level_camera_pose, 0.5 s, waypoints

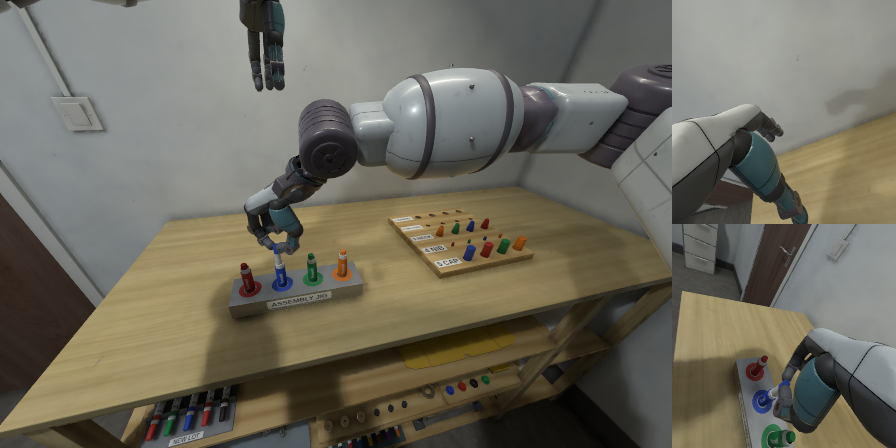R -123 284 373, 0 100 -1, -86 1 50, 1, tips 25 41 133, 27 69 135, 9 55 80. L -136 -15 555, 0 100 0, 41 0 -91, 119, tips 22 14 152, 30 -130 154, 6 -130 154. Base. Camera 1261, 0 52 86, 100 0 0
R469571343500600499414501550001t500500500i500500500m500500500 L466496389500600500541500409119t500500500i500500500m500500500 B500500500

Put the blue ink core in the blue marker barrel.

R469579343500600499413501550000t501503499i500498498
